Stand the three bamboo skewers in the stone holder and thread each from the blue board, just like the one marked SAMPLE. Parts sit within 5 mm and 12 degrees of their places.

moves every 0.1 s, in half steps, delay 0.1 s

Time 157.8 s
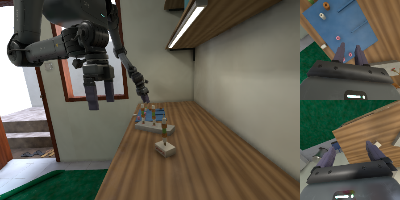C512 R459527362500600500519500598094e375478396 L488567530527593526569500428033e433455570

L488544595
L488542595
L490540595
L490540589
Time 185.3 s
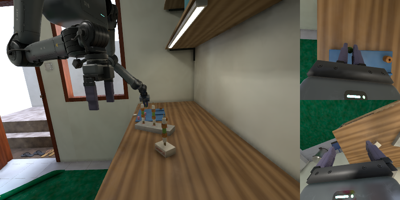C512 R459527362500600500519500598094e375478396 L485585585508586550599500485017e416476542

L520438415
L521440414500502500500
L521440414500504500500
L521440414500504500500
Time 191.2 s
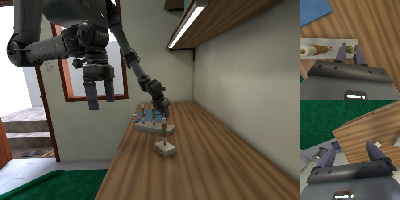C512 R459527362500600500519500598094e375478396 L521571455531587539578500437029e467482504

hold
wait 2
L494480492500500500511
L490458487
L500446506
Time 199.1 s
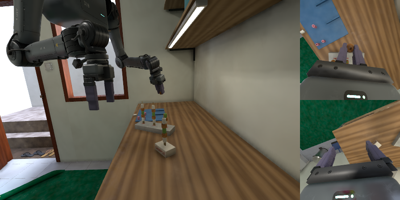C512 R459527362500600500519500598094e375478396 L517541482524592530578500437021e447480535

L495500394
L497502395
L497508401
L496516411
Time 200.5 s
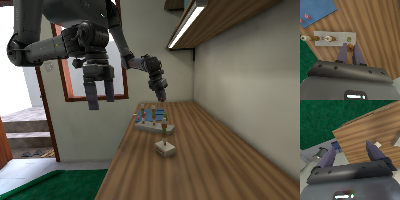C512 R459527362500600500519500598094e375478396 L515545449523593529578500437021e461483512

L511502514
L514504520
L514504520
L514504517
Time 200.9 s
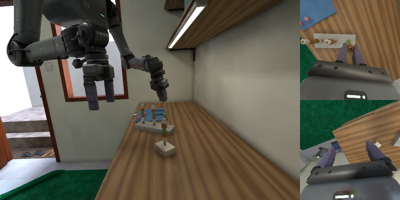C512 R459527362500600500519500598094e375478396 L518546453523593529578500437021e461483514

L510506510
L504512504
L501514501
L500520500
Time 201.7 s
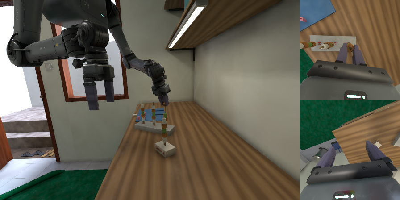C512 R459527362500600500519500598094e375478396 L520556454523593529578500437021e464482514

L500544500
L500534500
L500522500
L500512500
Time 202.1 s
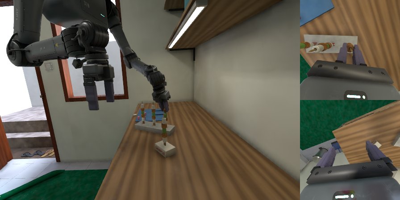C512 R459527362500600500519500598094e375478396 L520564454523593529578500437021e466481512

L500508500
hold
hold
hold
L499500501500500500515
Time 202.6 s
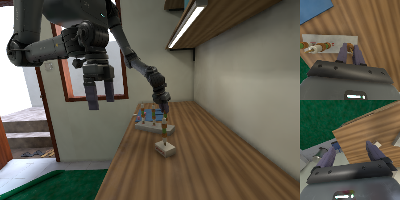C512 R459527362500600500519500598094e375478396 L520565454523593529578500437021e466481512

hold
hold
hold
hold
hold
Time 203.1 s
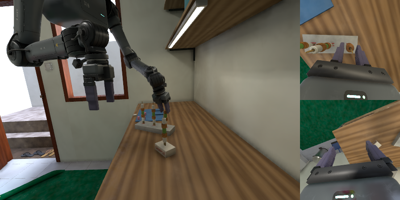C512 R459527362500600500519500598094e375478396 L520565454523593529578500437036e466481512

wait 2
L496476493500500500497
L490450487
L483428486500498500500
L476414493500494500500
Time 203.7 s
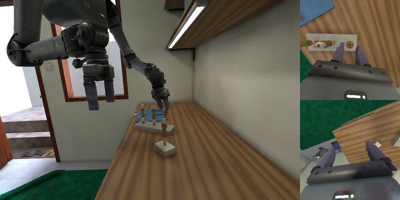C512 R459527362500600500519500598094e375478396 L518555452523593529578499438036e463482513

L460428526494486500500
L448450561492478500500
L442472584492472500500
L442488586490470499500
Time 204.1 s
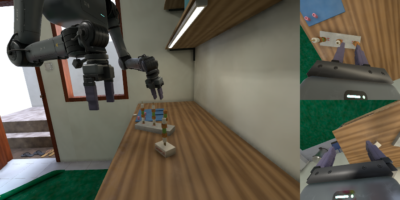C512 R459527362500600500519500598094e375478396 L507543463519595526587496450033e449484525

L444506588489470497500
L445524589487470496500
L448538584487470496500
L449548579490470496500
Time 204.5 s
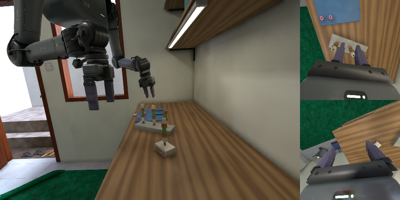C512 R459527362500600500519500598094e375478396 L495547482516596521596490472033e433478542

L451552578490470496500
L451552581489470494500
L451552581490470493500e441460543
L452552579491470492500
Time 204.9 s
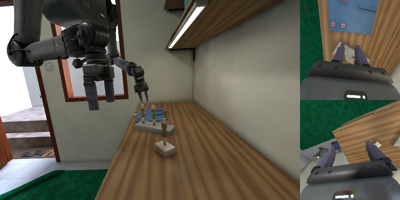C512 R459527362500600500519500598094e375478396 L484559500516597517599484496033e420470553

L451552578491472492500
L451550581491472492500
L452550579490470490500
L452552579490470490500
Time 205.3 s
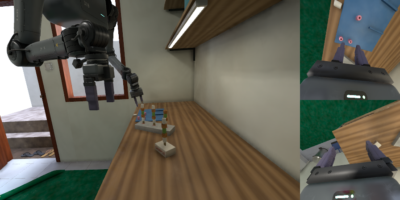C512 R459527362500600500519500598094e375478396 L473570517519597514596478520033e409462558

L452552579493472490500
L454550578494472489500
L455548576494472489500
L458542571496474490500
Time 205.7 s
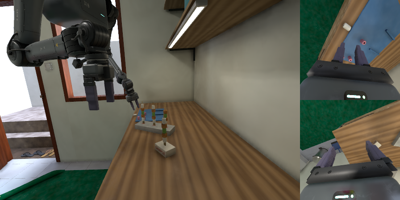C512 R459527362500600500519500598094e375478396 L463582535524596513587473542033e402458558

L469532554497480494500
L479522533499488496500
L492510517
L497502506500498500500
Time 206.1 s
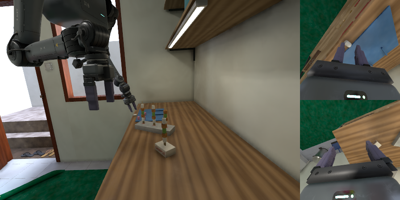C512 R459527362500600500519500598094e375478396 L458587543526595514581470551033e399458556

hold
hold
hold
hold
L500500497496496499500
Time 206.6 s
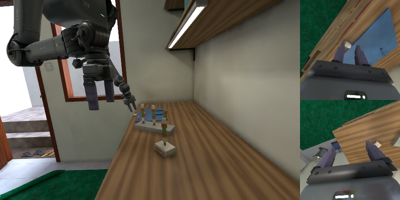C512 R459527362500600500519500598094e375478396 L458587543526595514581470551033e399458556

L500500497489490497500
L500502497483482494500
L500500497479478493500
L500500494479478493500
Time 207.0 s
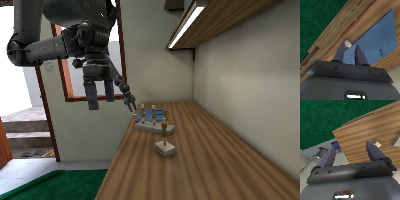C512 R459527362500600500519500598094e375478396 L458587543528596508574473562033e397457556

L501500496479476490500
L503500497477476489500
L503500497477476489500
L503498497479476487500
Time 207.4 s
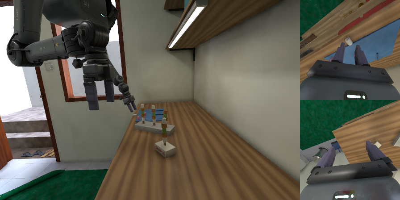C512 R459527362500600500519500598094e375478396 L458587542534594497559480578033e394457553

L503498497480476486500
L503498497482476484500
L506498497483476483500
L504498499483476483500
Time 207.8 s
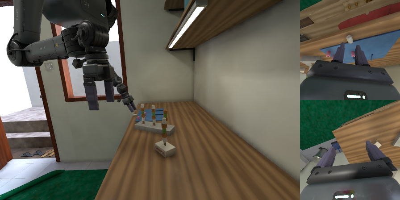C512 R459527362500600500519500598094e375478396 L459587541546588491541488590033e391458549

L504498499484476482500
L506498500486476480500
L504498499486476480500
L504496501489476480500
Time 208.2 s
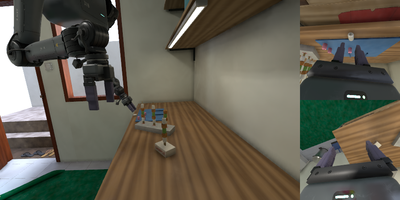C512 R459527362500600500519500598094e375478396 L460586541560580491522495597033e388461542

L504496501490480482500
L503498500493486487500
L501498501497490492500
L500500500499494496500
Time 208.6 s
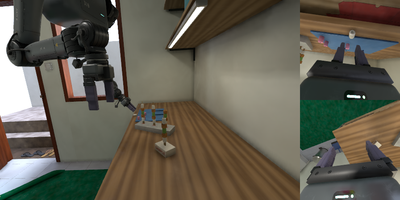C512 R459527362500600500519500598094e375478396 L461585541570572494509499600033e386464536

L500500500499498499500
hold
hold
hold
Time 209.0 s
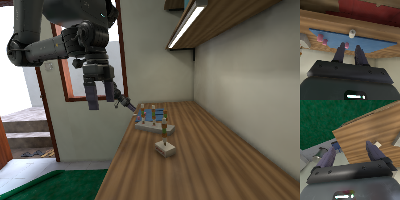C512 R459527362500600500519500598094e375478396 L461585541571571495507500600033e386464536

L503516500500498500500
L504530501500496500500
L504534499500496500500
L500534500
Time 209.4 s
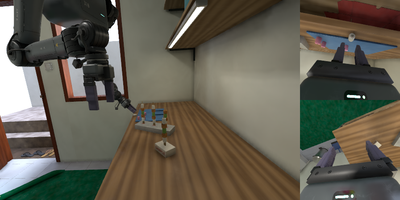C512 R459527362500600500519500598094e375478396 L462591541571570497505500600033e390468533

L500530500
L500522500
L500512500
hold
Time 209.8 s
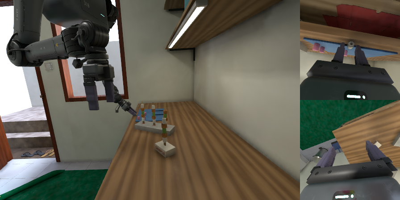C512 R459527362500600500519500598094e375478396 L462595541571570497505500600033e395471532

hold
L500500500500500500482
hold
hold
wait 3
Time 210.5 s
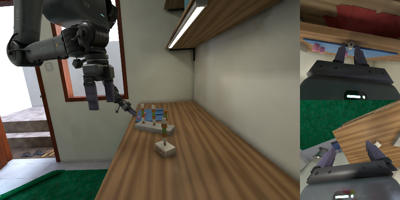C512 R459527362500600500519500598094e375478396 L462596541571571497505500600017e395471532

hold
hold
L503480497500498503500
L510458490501498507500
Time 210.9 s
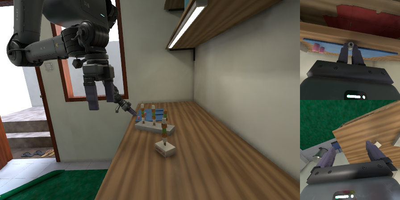C512 R459527362500600500519500598094e375478396 L462595541571571497504500600017e393470532

L524452470500498517500
L544454450499496527500
L556460438501494533500
L556468435502494535500
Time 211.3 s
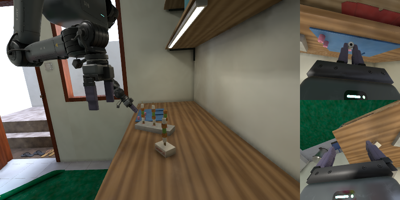C512 R459527362500600500519500598094e375478396 L469585533559581499502500600017e386465533

L554470432499494535500
L554470435499492535500
L554470435500492537500
L555470433499494538500
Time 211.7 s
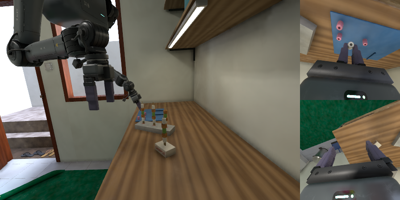C512 R459527362500600500519500598094e375478396 L481578518535594501496500600017e393471529

L555468433497494537500
L555468433497494537500
L554468432497494537500
L554468432496494538500
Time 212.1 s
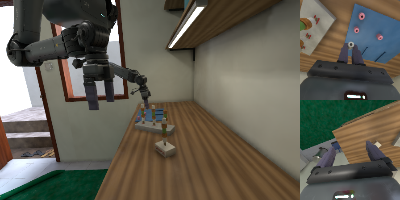C512 R459527362500600500519500598094e375478396 L493570504508600501492500600017e410482516

L554468432494492537500
L555466431494492537500
L552466431496494538500
L555464431494494537500
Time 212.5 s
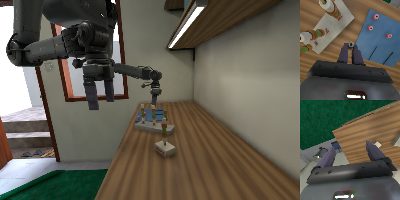C512 R459527362500600500519500598094e375478396 L505563489480598497486500599017e433487498

L555462431494494537500
L555462431494494537500
L555462431494494534500
L555460431493494533500
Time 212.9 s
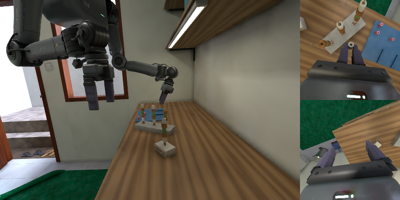C512 R459527362500600500519500598094e375478396 L517555473454588491481500598017e459482487

L554462435493494533500
L549464442493494530500
L537472457494496523500
L523484472496498516500
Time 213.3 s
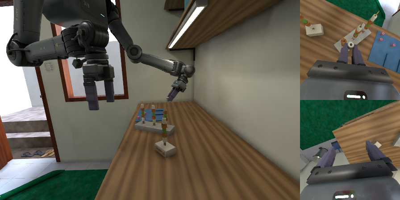C512 R459527362500600500519500598094e375478396 L529546459435574484477500597017e485469483

L508494486
hold
hold
L500500500
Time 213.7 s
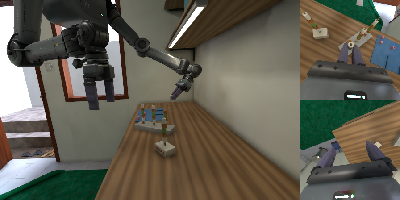C512 R459527362500600500519500598094e375478396 L531545457431571483476500597017e489465483

hold
hold
hold
L492500497
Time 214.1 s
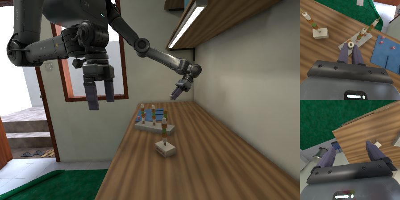C512 R459527362500600500519500598094e375478396 L531545457431571483476500597017e489465483

L483500494
L473502493
L470502493
L470506493
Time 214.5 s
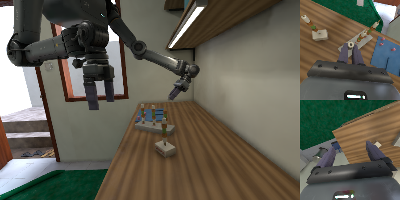C512 R459527362500600500519500598094e375478396 L526545456432571483476500597017e482470480

L473506493
L482506496
L487506496
L493508499
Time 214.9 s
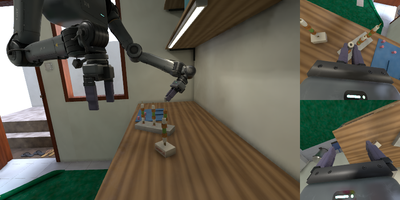C512 R459527362500600500519500598094e375478396 L521546454432571483476500597017e477473479

L497514500
L501520501
L501526501
L500538500
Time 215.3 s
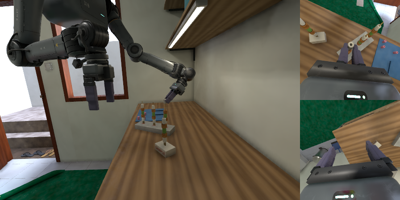C512 R459527362500600500519500598094e375478396 L521551454431571483476500597017e479472480

L500544500
L503536500500500500500
L501526501
L501516501
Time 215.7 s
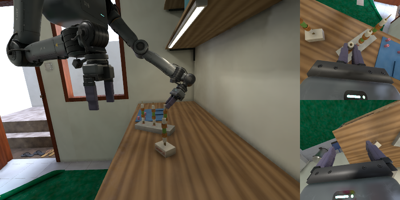C512 R459527362500600500519500598094e375478396 L521559454431570483477500597017e489466483

L500510500
hold
hold
hold
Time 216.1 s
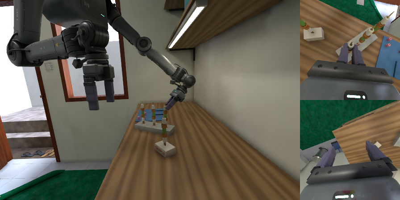C512 R459527362500600500519500598094e375478396 L521560454431571483476500597017e492463484

hold
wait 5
L501500499500500500512
hold
hold
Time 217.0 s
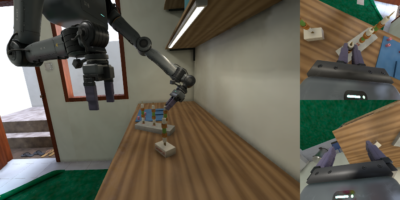C512 R459527362500600500519500598094e375478396 L521560454431571483476500597017e493462484

hold
hold
hold
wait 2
L514486503500500497500
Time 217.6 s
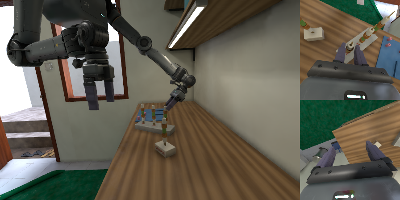C512 R459527362500600500519500598094e375478396 L521560454431571483476500597029e493462484

L533470507501500493500
L541466510506500483500
L542470511508500472500
L535476510508500469500
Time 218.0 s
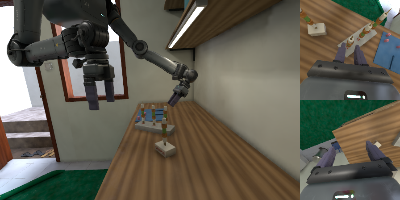C512 R459527362500600500519500598094e375478396 L529553456441580486476500597029e482471482

L531478508507500467500
L534480508508500466500
L531482508508500466500
L534480508508500466500
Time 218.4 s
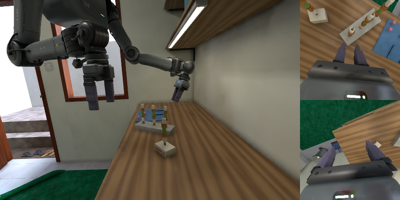C512 R459527362500600500519500598094e375478396 L537548458464593491476500597029e471477483

L537478508508500466540
L542472508507500467540
L545466511506500472540
L538468510504500482540
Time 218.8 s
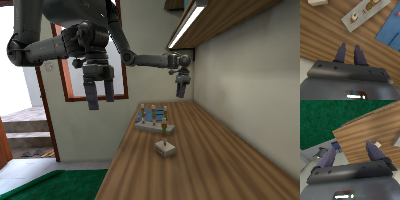C512 R459527362500600500519500598094e375478396 L546542460488599497476500597029e466480489

L528476508503500492540
L517486503500500497540
L504496501500500500540
L499502501500500500528
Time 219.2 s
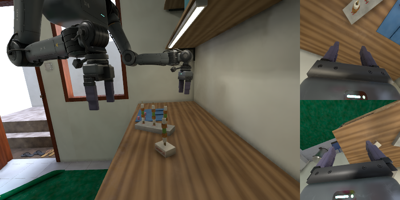C512 R459527362500600500519500598094e375478396 L550539461491600498476500597080e468480489

hold
L500500500
hold
hold
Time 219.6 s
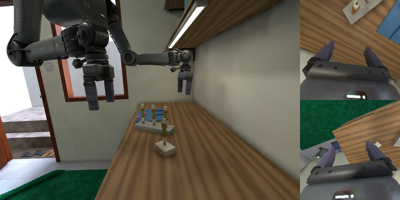C512 R459527362500600500519500598094e375478396 L550539461492600498476500597094e468480490

hold
hold
hold
hold
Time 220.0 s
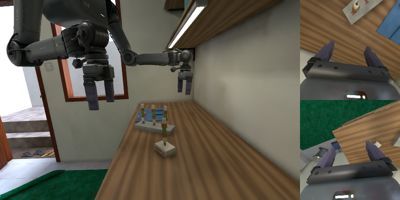C512 R459527362500600500519500598094e375478396 L550539461492600498476500597094e468480489

hold
hold
hold
hold
